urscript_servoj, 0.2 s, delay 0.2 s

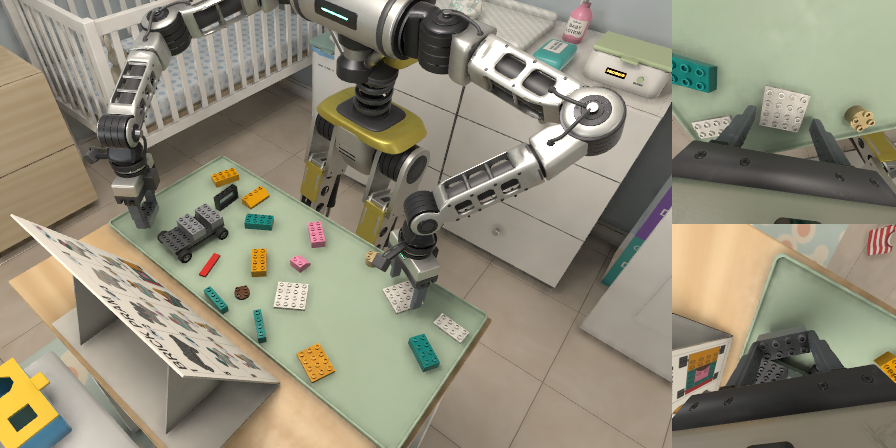R joints 74 20 -93 60 -99 76 -92, 546 -134 71, 0 0 -100, -72 -69 0, 63. L joints 78 88 -119 121 -115 56 18, 266 380 40, 0 0 -100, -38 -92 0, 76. Torso joints 458. Base. Camera 789 657 787, -52 -48 -71, -71 71 4
servoj([1.2990, 0.3460, -1.6250, 1.0537, -1.7289, 1.3206, -1.6003]) # right
rq_move(110) # right
servoj([1.3688, 1.5289, -2.0845, 2.1078, -2.0008, 0.9794, 0.3229]) # left
rq_move(80) # left
set_torso([0.458])
set_base([0.000, 0.000, 0.0000])

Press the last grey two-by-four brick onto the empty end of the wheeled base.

servoj([1.3192, 0.2827, -1.6339, 1.0474, -1.7220, 1.3376, -1.8276]) # right
rq_move(133) # right
set_base([0.000, 0.000, 0.0001])
